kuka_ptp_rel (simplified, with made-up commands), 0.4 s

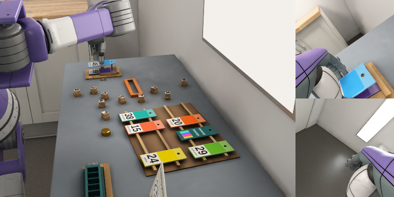R joints 154 26 -78 132 -86 100 -74, 355 -9 281, 0 0 -100, 100 0 0, 96, tips 15 -12 123, 21 106 124, 4 106 125, -13 107 122. L joints 113 115 112 84 -79 -42 -26, -460 423 52, 0 1 -100, 100 0 0, 46, tips 17 -17 124, 23 -78 125, 7 -78 125, -10 -42 58. Torso joints 356. Base. Camera 904 380 532, -89 15 -43, 18 98 -3

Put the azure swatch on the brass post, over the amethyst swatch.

L: PTP_REL {A1 0.34, A2 0.06, A3 0.01, A4 -0.34, A5 -0.12, A6 0.36, A7 0.26}
L: GRIP(31.4)
